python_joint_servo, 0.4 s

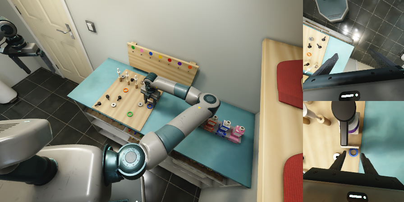R joints 87 63 -95 117 -94 84 91, 520 -359 50, 0 0 -100, -61 -79 0, 60. L joints 117 42 -102 87 -70 98 -136, 640 289 307, 0 0 -100, 0 100 0, 128. Torso joints 705. Base. Camera -26 -279 894, 56 -9 -82, -11 -99 4
right.servo_j([1.524, 1.106, -1.654, 2.037, -1.649, 1.471, 1.597])
right.gripper.move(0.060)
left.servo_j([2.049, 0.727, -1.777, 1.516, -1.225, 1.705, -2.365])
left.gripper.move(0.128)
torso.move(0.705)
base.move(0.000, 0.000, 0.000)

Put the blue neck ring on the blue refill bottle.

right.servo_j([1.512, 1.106, -1.656, 2.034, -1.662, 1.458, 1.594])
left.servo_j([2.048, 0.726, -1.777, 1.514, -1.225, 1.705, -2.366])
